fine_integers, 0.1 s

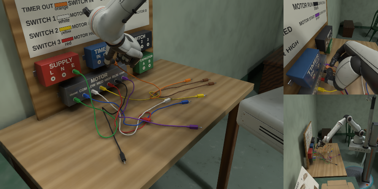R 664 347 156, 54 17 -82, 29 -96 0, 0, tips 26 52 156, 26 79 155, 9 64 88, -14 61 78, -32 60 71. Base. Camera -189 637 497, 79 -37 -48, -44 -90 -4
66410,34674,15566,-28874,-4282,-8947,0,2609,5192,15551,2622,7905,15488,906,6444,8801,-1450,6140,7829,-3154,6019,7139,0,0,0

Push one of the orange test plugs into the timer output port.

66451,34667,15604,-28901,-4221,-8945,25,2709,6192,15050,2721,7305,15189,907,6444,8858,-1450,6140,7929,-3054,5919,7239,-3,10,2
